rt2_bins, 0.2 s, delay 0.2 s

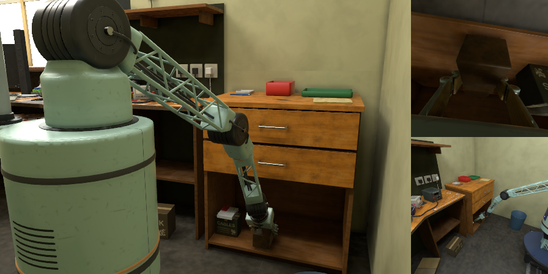R 1085 -154 109, 69 1 -72, -1 100 1, 84. Base. Camera -511 -485 987, 90 37 -22, 38 -92 -1

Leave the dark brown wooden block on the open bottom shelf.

0 128 128 128 128 128 128 152 128 128 128
